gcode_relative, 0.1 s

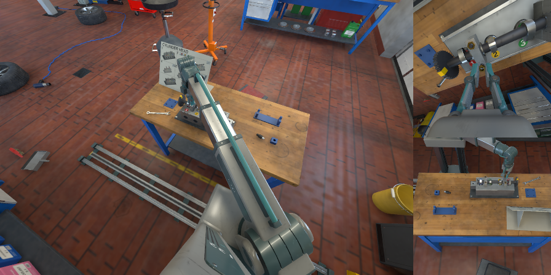R 506 557 169, 0 0 -100, -36 -93 0, 12. Base. Head 27 60. Camera 14 200 777, 45 23 -87, 46 -89 0

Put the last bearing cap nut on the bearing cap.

G91 G1 X0.5 Y0.3 Z-2.1 A0.0 B0.0 C0.0 S6.8
